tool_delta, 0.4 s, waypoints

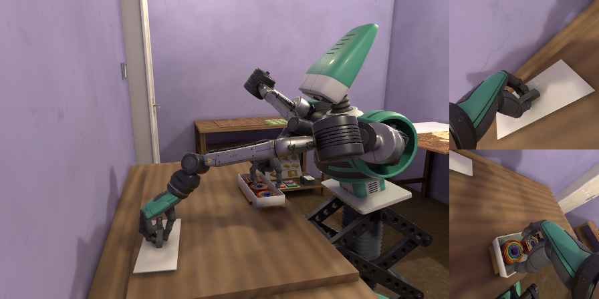R 130 363 978, 0 100 2, -83 -1 56, 64, tips 15 7 124, 24 86 125, 6 86 125, -10 41 66, -22 39 60. L -180 413 732, 0 100 -1, 100 0 9, 10, tips 15 -33 124, 25 -58 125, 6 -58 125, -10 -40 59, -21 -41 54. Base. Camera 1282, -1 24 97, 100 3 0

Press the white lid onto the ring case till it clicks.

R500502500500500499501t500500500i500499500m500500500r500500500l500500500 L500500499500500500490t502484495i498509497m500507497r500499497l500499497 B500500500
